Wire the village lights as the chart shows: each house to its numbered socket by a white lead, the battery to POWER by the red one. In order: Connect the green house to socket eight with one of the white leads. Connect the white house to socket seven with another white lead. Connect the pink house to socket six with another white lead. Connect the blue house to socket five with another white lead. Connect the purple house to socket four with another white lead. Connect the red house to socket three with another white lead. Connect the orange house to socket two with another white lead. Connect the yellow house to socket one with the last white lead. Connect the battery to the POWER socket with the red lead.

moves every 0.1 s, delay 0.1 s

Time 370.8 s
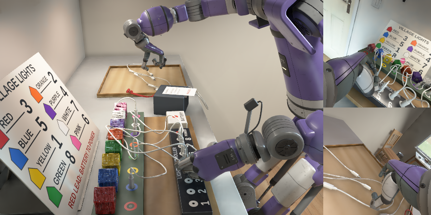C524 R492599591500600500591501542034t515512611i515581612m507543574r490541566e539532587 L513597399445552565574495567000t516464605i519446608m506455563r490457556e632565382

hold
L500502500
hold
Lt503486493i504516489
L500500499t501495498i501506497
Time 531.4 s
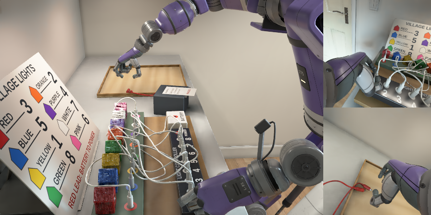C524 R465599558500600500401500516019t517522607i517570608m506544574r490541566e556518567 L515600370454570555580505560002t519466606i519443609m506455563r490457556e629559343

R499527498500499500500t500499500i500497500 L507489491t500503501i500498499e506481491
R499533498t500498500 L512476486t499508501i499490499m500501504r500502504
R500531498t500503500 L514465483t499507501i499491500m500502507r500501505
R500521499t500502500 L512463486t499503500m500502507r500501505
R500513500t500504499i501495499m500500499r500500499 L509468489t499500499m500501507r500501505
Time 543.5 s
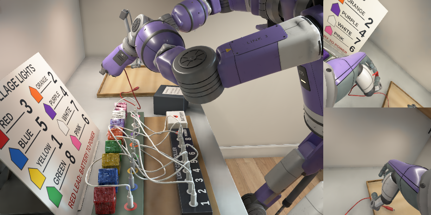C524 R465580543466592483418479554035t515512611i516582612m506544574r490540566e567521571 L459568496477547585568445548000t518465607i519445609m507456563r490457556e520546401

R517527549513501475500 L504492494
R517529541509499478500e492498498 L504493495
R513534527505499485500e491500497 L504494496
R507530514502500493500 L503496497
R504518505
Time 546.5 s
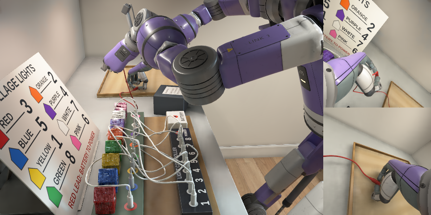C524 R474614563500600500415500552010t518529606i518565607m507544573r490540565e557527567 L461564493477547585568445548000t518465607i519445609m507456563r490457556e520545398

Rt502520492i504479490m500500497r500500497
R500501500t502520490i504481488
Rt502517491i503484491m500500497r500500497
Rm500500497r500500497
Rm500500497
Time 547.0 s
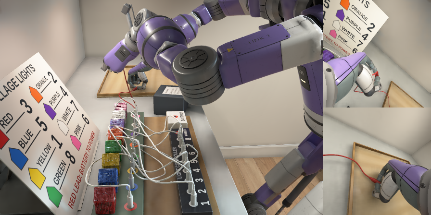C524 R474614563500600500415500552000t518537604i519556606m507544569r490540561e557527567 L461564493477547585568445548000t518465607i519445609m507456563r490457556e520545398

Ri503483489m500500497r500500497
Rm500500497r500501497
hold
Rm500500497r500501498
R500499500 L500499499
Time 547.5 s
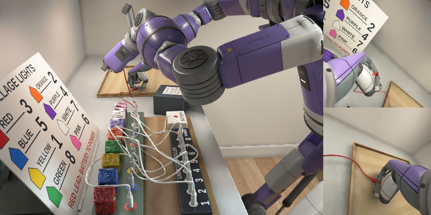C524 R474614563500600500415500552000t519537604i519556606m507544565r490541558e557527567 L461564493477547585568445548000t518465607i519445609m507456563r490457556e520545398

R500489500 L502495496498499501500
R500476500m500501499r500501499 L504491493495497503500
R500460499 L507486490492495505500
R501448498 L508483487490495506500
R501442496 L508481485489494507500
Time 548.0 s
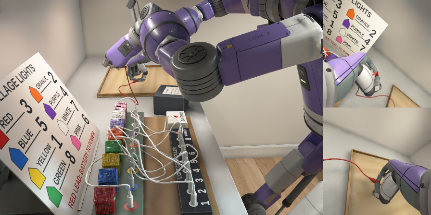C524 R474602563499600500415499552000t519536604i519555607m507545563r490542556e561524569 L463560489470552580568453556000t518465607i519445609m507456563r490457556e519543397

R501442495 L508481485488494508500e494481499
R500441493e509487504 L509481485488493508500
R500442490e504487502 L509481485488493507500
R500442486 L510481485488493507500
R501443483 L509481485487493507500
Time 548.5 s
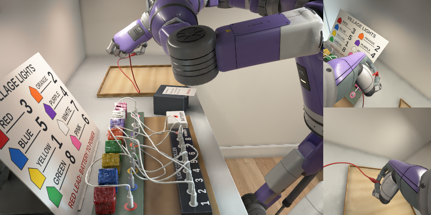C524 R474572559499600500415499552000t519536604i519555607m507545563r490542556e567518571 L467550480455562564566475571000t518465607i519445609m507456563r490457556e517535397

R501443480 L509481486488494507500
R501445479 L508483487489495506500
R500451480 L507486488491495505500
R500459483 L506489491492496504500
R500477490 L503494495495497503500
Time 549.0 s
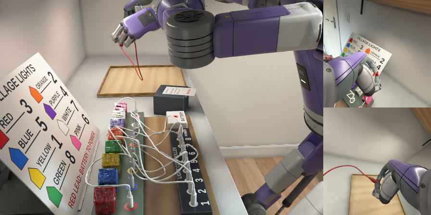C524 R475543548499600500415499552000t519536604i519555607m507545563r490542556e562512569 L471542472441567546560497580000t518465607i519445609m507456563r490457556e515526399

R500491496
hold
hold
Ri503483487r500501500
hold
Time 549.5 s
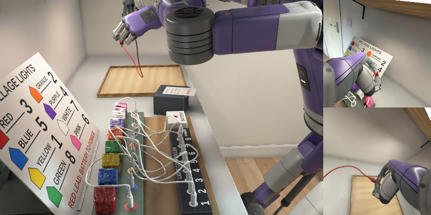C524 R475541547500600500415500552000t519536604i519555607m507545563r490542556e561511569 L471541472440567544559500581000t518465607i519445609m507456563r490457556e515525399

hold
B499498500
B498495500
B497490500
B495484500
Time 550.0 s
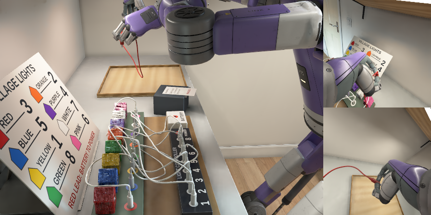C524 R475541548500600500415500552000t519536605i520555607m507545563r490543556e562511570 L471541473440567544559500581000t518465607i519445609m507456563r490457556e516525400

B494479500
B492475500
B491472501
B490469501
B490466501
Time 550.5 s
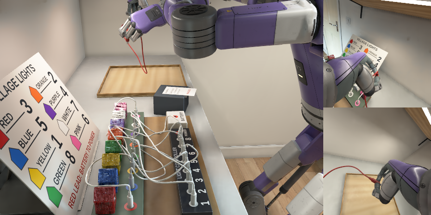C524 R479541562500600500415500552000t519536605i520555607m507545563r490543556e565511584 L475541487440567544558500581000t518465607i519445609m507456563r490457556e519526414

B489463500
Rt501515492i503483487 B488461500
R500500501 B487461500
B487461501
B488461501
